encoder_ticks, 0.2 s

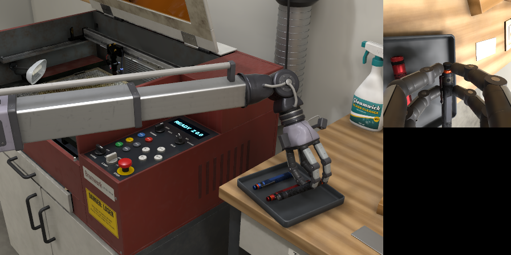R joints 70 231 231 -32 -79 81, 266 -974 63, -43 -36 -83, -71 -43 56, 8, tips 19 -11 146, 18 13 146, -18 14 146, -18 -15 147. Torso joints 817. Camera -714 -724 746, 87 4 -48, 5 -100 0
2845,231,231,1679,1148,2964,8,19,-11,146,18,13,146,-18,14,146,-18,-15,147,817

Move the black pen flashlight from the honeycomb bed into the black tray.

2844,233,233,1681,1146,2964,0,18,-6,144,18,5,143,-18,7,144,-18,-7,144,817
